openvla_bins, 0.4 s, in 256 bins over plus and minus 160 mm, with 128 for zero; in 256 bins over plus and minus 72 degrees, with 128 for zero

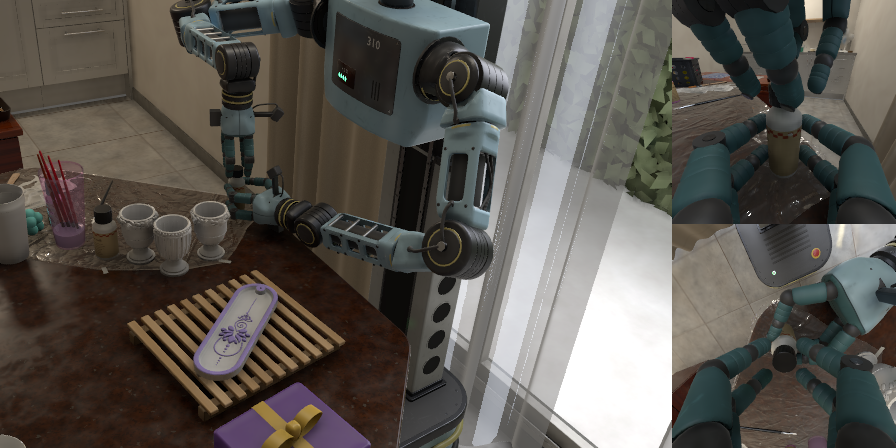R -200 -117 1466, -7 85 52, 23 52 -82, 24, tips 19 -20 131, 19 20 131, -19 21 131, -19 -21 131. L -203 -65 1495, -76 -30 58, 65 -36 67, 26, tips 19 21 130, 19 -21 130, -19 -21 130, -19 21 130. Camera 786, 8 -85 -52

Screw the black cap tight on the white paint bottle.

128 130 129 128 128 128 55 128 128 128 128 128 128 128 128 128 128 128 128 128 128 128 128 128 128 24 128 131 130 128 124 131 128 124 131 128 132 131
